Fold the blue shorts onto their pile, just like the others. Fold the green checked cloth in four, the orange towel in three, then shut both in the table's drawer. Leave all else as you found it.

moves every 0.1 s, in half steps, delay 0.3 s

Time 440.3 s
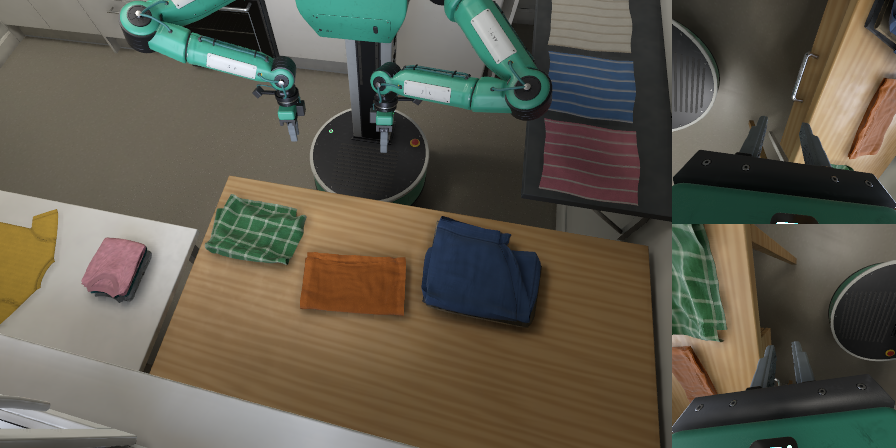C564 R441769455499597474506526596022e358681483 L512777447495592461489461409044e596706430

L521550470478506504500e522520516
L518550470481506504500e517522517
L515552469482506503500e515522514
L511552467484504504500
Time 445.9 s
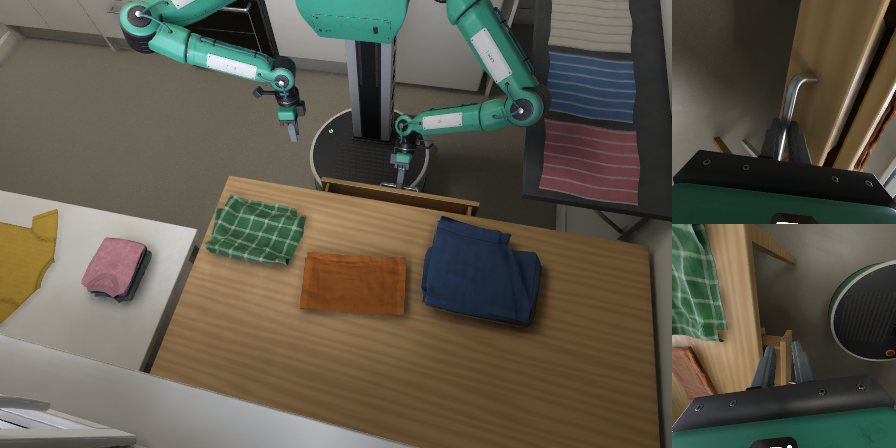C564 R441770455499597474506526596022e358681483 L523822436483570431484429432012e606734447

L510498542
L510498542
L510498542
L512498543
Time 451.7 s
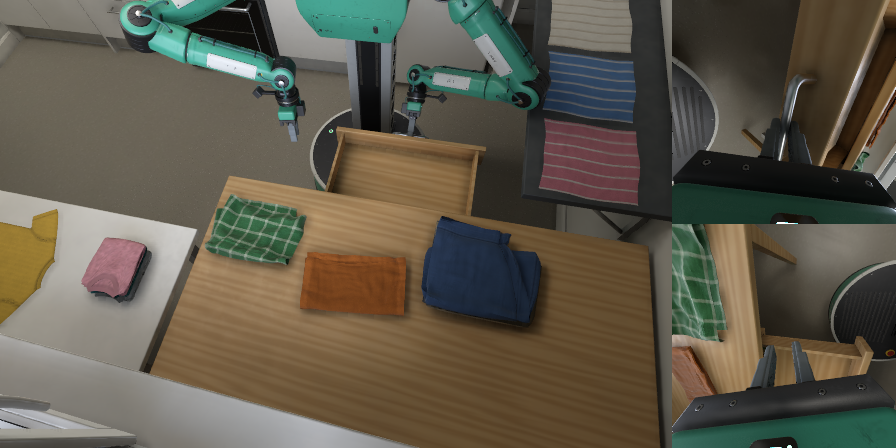C564 R441770455499597474506526596022e358681483 L536822488483570430484428432012e618754478

L506498523
L506498523
L505498524
L505498524
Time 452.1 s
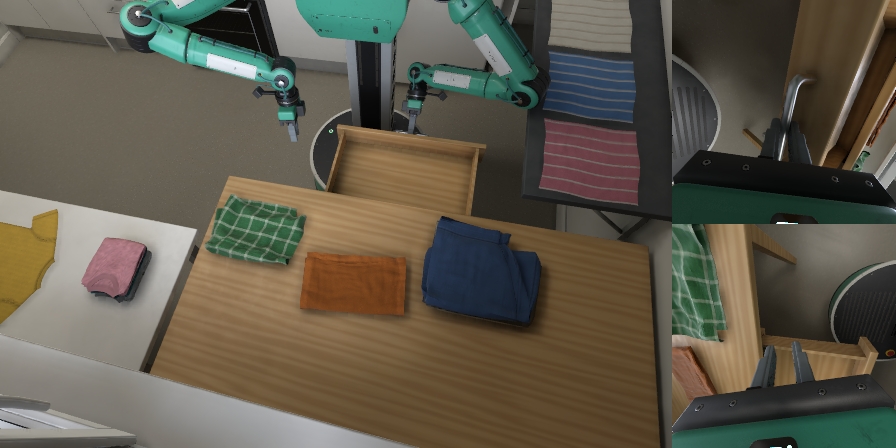C564 R441770455499597474506526596022e357681483 L537822490483570430484428432012e619754479

L506498523
L505498521
L506498523
L505498524e506502515
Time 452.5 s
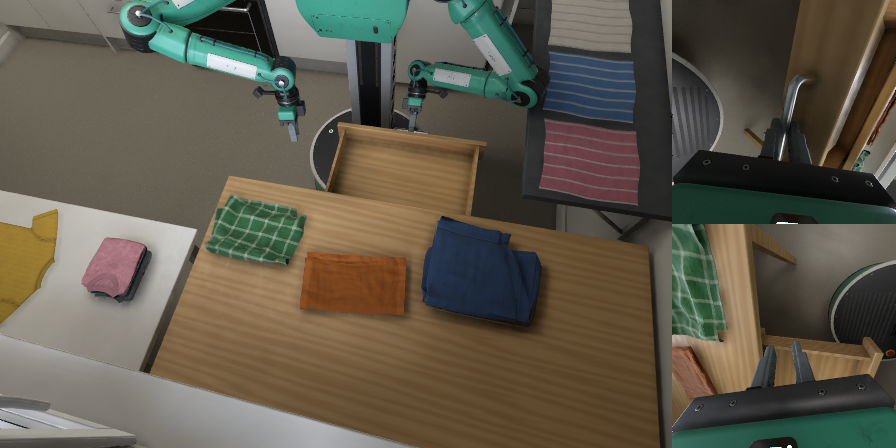C564 R441770455498597474506526596022e358681483 L537822493483570430484428432012e619755481

L505498524e508502519
L506498523e508502519
L506498523e507502517
L506498523e506500515
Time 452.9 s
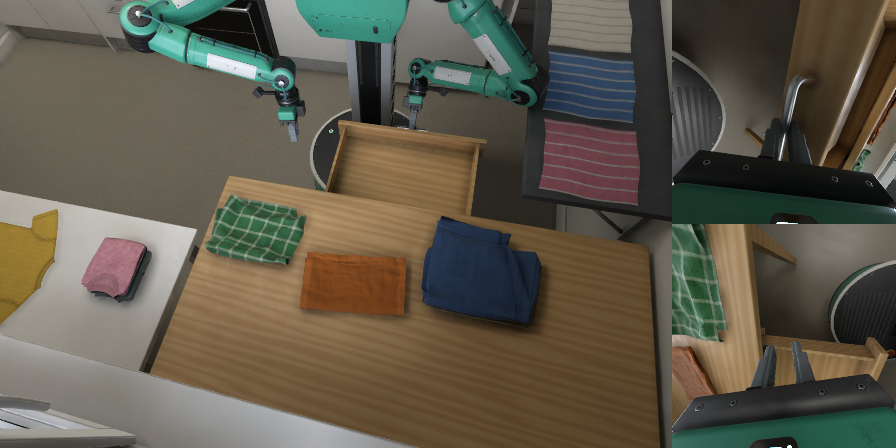C564 R441770455498597474506526596022e358681483 L538822495483570430484428432012e619756483

L505498521
L506498523
L506498523
L506498523
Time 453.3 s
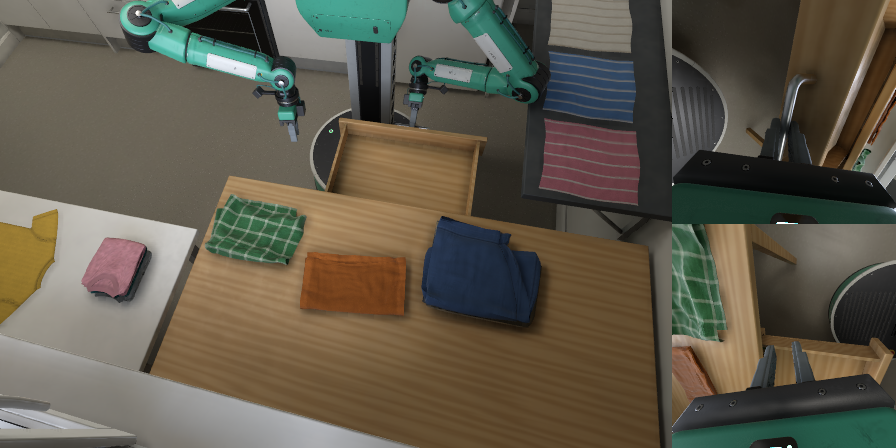C564 R441769455499597474506526596022e358681483 L538822498483570430484428432012e620756486

L505498521
L506498523
L505498524
L505498524
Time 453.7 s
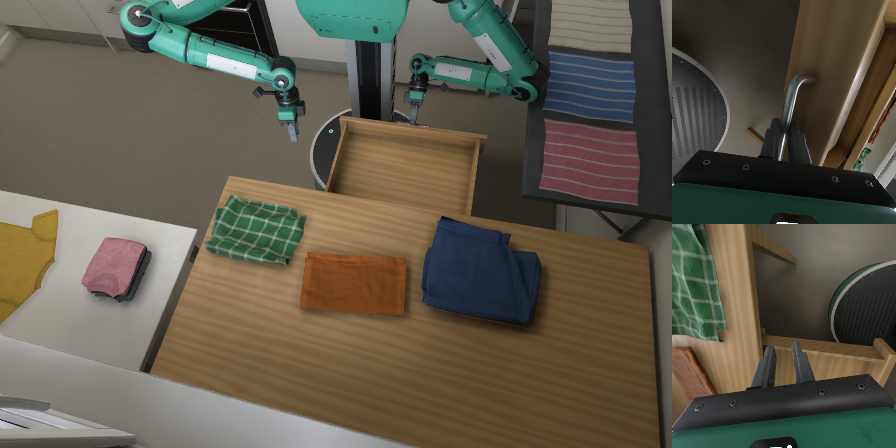C564 R441770455499597474506526596022e358681483 L539822500483570430484428432012e621757487

L505498521
L505498521
L505498524
L505498524e504502516
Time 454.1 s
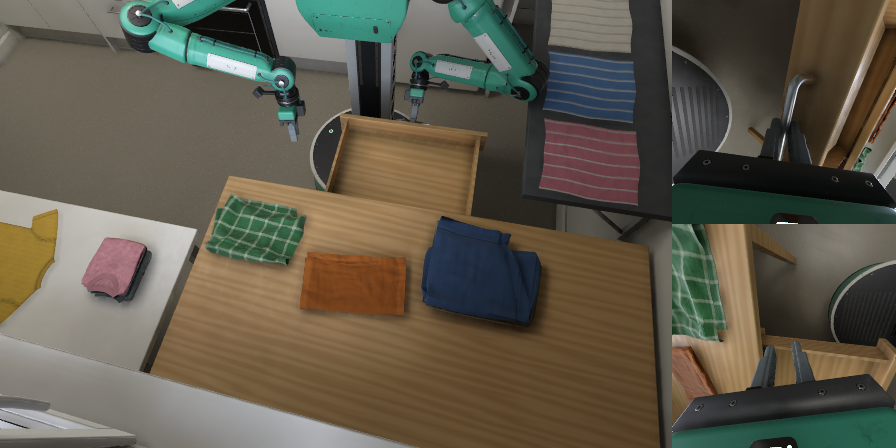C564 R441770455498597474506526596022e358681483 L540822503483570430484428432012e621757489

L500498503500500500500e499500498
L500498503502500499500
hold
hold
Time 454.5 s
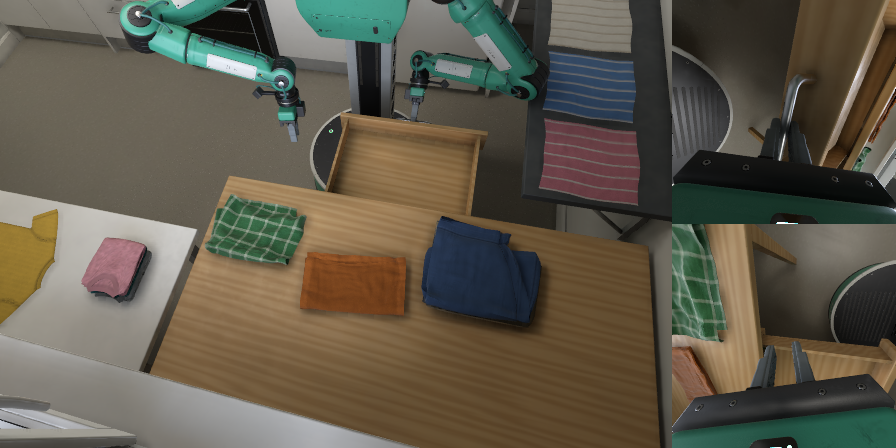C564 R441770455498597474506526596022e358681483 L540822504483570430484428432012e621758490

hold
hold
L501498504503502498519
hold
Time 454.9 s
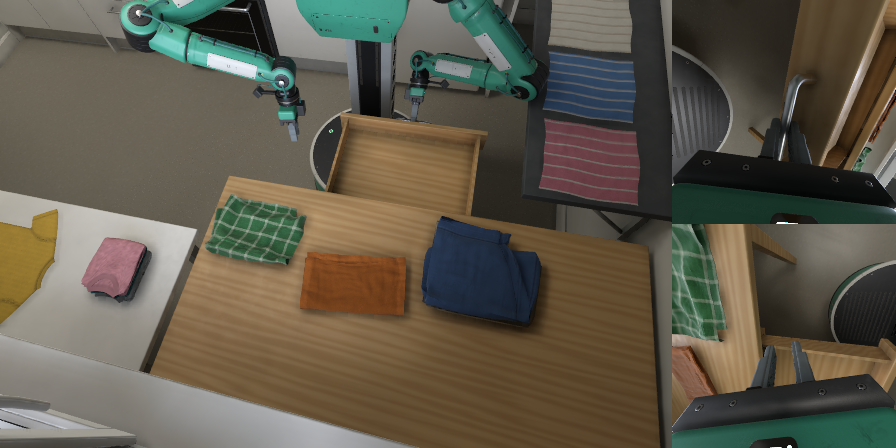C564 R441769455498597474506526596022e358681483 L540822504483570430484428432012e621758490

hold
L500500500500500497500
hold
hold
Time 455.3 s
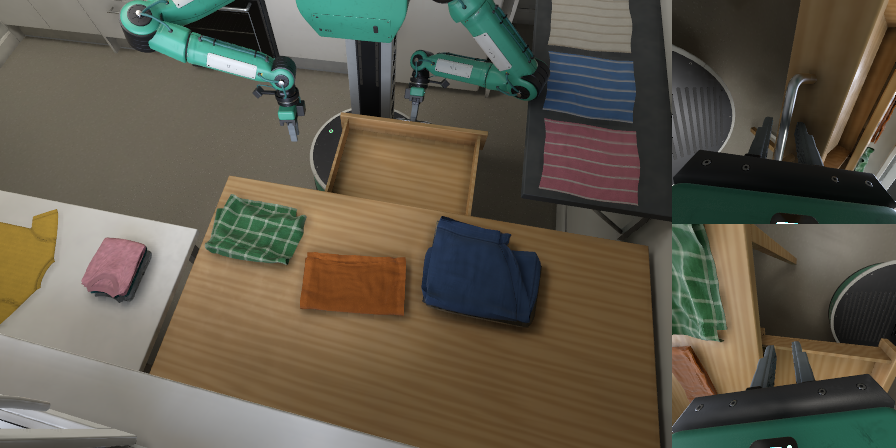C564 R441769455498597474506526596022e358681483 L540822504483571431483429431031e621757489

hold
L503490510
L504482519498500501500e514496522
L505476524e520494535
L505476524e518494529
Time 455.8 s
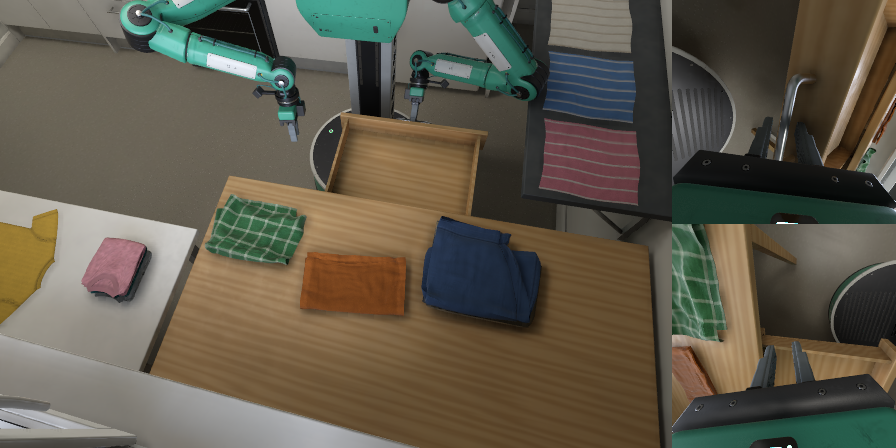C564 R441770455498597474506526596022e358681483 L540822504484571432482430431031e621757489

L505476524e510498517
L505478521500498503500
hold
L502494506
